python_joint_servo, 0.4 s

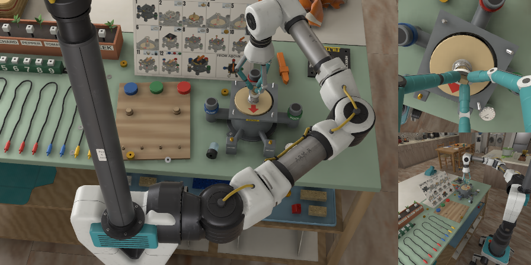R joints 99 56 -83 85 -89 100 -51, 578 -308 175, 1 0 -100, -17 -99 0, 9, tips 0 -13 198, 10 6 197, -8 4 197. Torso joints 294. Base. Camera -456 -204 1411, 57 4 -82, 4 -100 -2
arm.servo_j([1.730, 0.980, -1.452, 1.489, -1.555, 1.749, -0.890])
arm.gripper.move(0.009)
arm.move_thumb(0.000, -0.013, 0.198)
arm.move_index(0.010, 0.006, 0.197)
arm.move_middle(-0.008, 0.004, 0.197)
torso.move(0.294)
base.move(0.000, 0.000, 0.000)

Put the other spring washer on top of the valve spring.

arm.servo_j([1.747, 1.048, -1.449, 1.709, -1.696, 1.671, -0.761])
arm.gripper.move(0.000)
arm.move_thumb(0.000, -0.008, 0.196)
arm.move_index(0.001, 0.001, 0.194)
arm.move_middle(-0.001, 0.000, 0.194)
